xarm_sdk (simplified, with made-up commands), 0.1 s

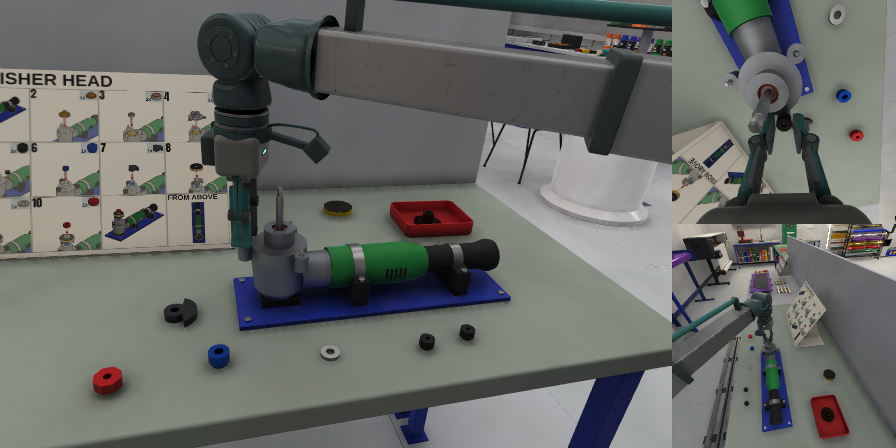R 808 -562 118, 0 0 -100, 31 95 0, 23. Base. Camera 846 -4 403, -25 -86 -44, -97 25 7
arm.set_servo_cartesian([808.3, -561.9, 118.5, -180.0, 0.0, 161.7])
arm.set_gripper_position(205)
base.move(0.0, 0.0, 0.0)

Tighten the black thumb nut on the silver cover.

arm.set_servo_cartesian([808.3, -561.9, 131.8, -180.0, 0.0, 192.9])
base.move(-0.2, 0.0, 0.0)
